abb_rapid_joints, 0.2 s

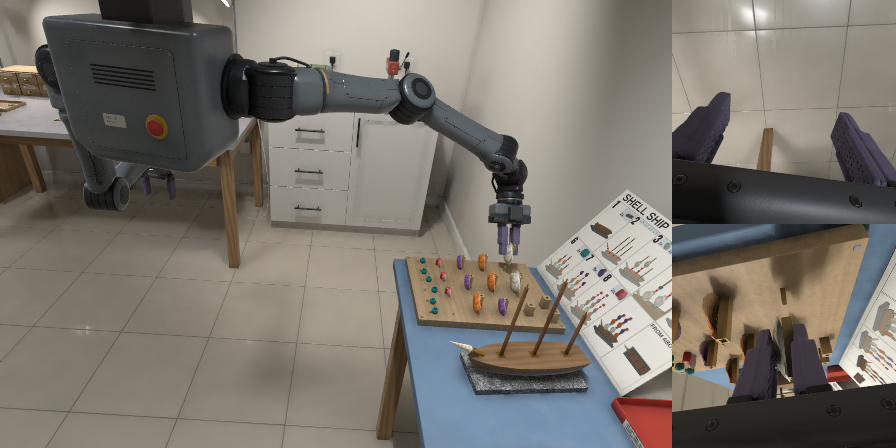R joints 88 48 137 42 27 60 -45, 228 -830 845, -55 -13 -82, 23 -97 0, 19. L joints 0 2 15 99 10 -99 -25, 415 369 710, 0 0 -100, 0 100 0, 94. Torso joints 387. Base. Camera -758 -571 1430, 84 18 -51, 25 -97 6
T_ROB_R: MoveAbsJ [88.1,48.1,137.2,42.1,26.5,60.4,-45.0], vmax, fine, tool0;
T_ROB_R: g_MoveTo 18.7;
T_ROB_L: MoveAbsJ [0.0,1.6,15.0,98.8,9.7,-99.3,-24.6], vmax, fine, tool0;
T_ROB_L: g_MoveTo 94.0;
Set_torso [387.4];
Set_base [0.0,0.0,0.0];

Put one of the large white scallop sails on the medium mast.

T_ROB_R: MoveAbsJ [95.8,44.7,125.7,54.8,30.4,53.5,-47.1], vmax, fine, tool0;
T_ROB_R: g_MoveTo 0.5;
T_ROB_L: MoveAbsJ [-0.1,1.6,15.1,98.9,9.7,-99.3,-24.6], vmax, fine, tool0;
